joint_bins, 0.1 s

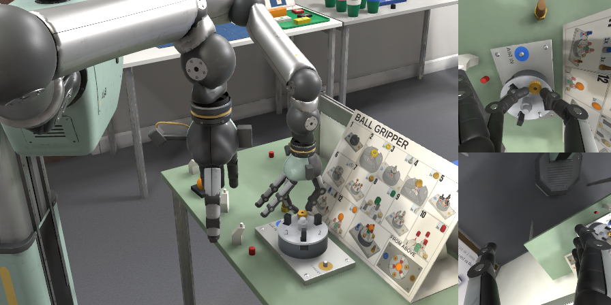R joints 152 62 -130 138 -82 29 69, 361 -303 395, 0 0 -100, 0 100 0, 126, tips 0 -75 145, 23 74 147, 0 74 147, -23 74 147. L joints 88 28 -116 92 -62 -2 -11, 524 151 96, 0 -3 -100, 96 28 -1, 17, tips 0 18 145, 23 -103 129, 0 -17 147, -23 -102 130. Torso joints 808. Base. Camera 440 -1092 897, -6 88 -46, 100 5 -4

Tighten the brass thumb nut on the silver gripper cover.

128 128 128 128 128 128 128 255 128 128 128 128 128 128 128 128 128 128 128 128 128 128 128 128 128 128 128 59 128 128 128 128 128 128 128 128 128 128 128 128 128 128 128 128
